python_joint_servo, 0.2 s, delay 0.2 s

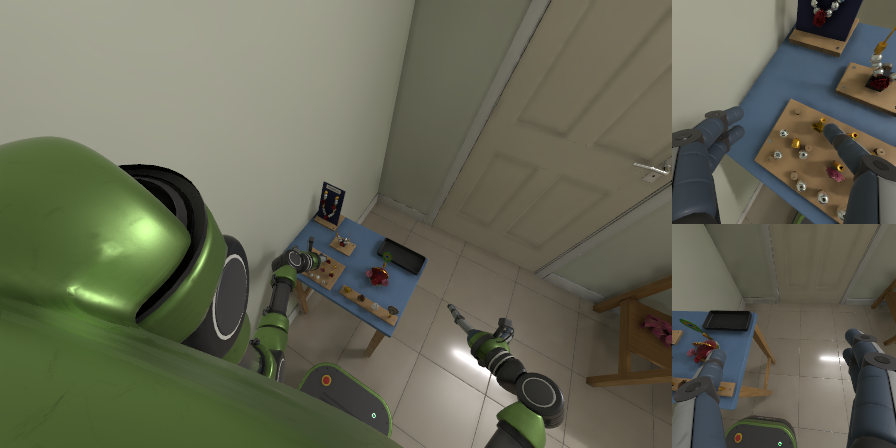R joints 16 -23 120 58 -78 44, 465 -189 275, 76 11 -64, 14 -99 0, 126, tips 0 -75 146, 12 74 147, -12 74 147. L joints 31 -12 86 43 -51 46, 457 402 81, 49 44 -75, 43 -87 -23, 87, tips 0 53 146, 12 -52 147, -12 -52 147. Torso joints 810. Base. Head 32 56. Camera 92 39 1024, 47 30 -83, 54 -84 0
right.servo_j([0.273, -0.398, 2.100, 1.005, -1.360, 0.772])
right.gripper.move(0.126)
right.move_thumb(0.000, -0.075, 0.146)
right.move_index(0.012, 0.074, 0.147)
right.move_middle(-0.012, 0.074, 0.147)
left.servo_j([0.545, -0.211, 1.498, 0.745, -0.890, 0.797])
left.gripper.move(0.087)
left.move_thumb(0.000, 0.053, 0.146)
left.move_index(0.012, -0.052, 0.147)
left.move_middle(-0.012, -0.052, 0.147)
torso.move(0.810)
base.move(0.000, 0.000, 0.000)
head.move(0.567, 0.972)

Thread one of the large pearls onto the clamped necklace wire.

left.servo_j([0.526, -0.189, 1.429, 0.711, -0.806, 0.820])
left.gripper.move(0.051)
left.move_thumb(0.000, 0.034, 0.146)
left.move_index(0.012, -0.032, 0.147)
left.move_middle(-0.012, -0.032, 0.147)
head.move(0.566, 0.972)
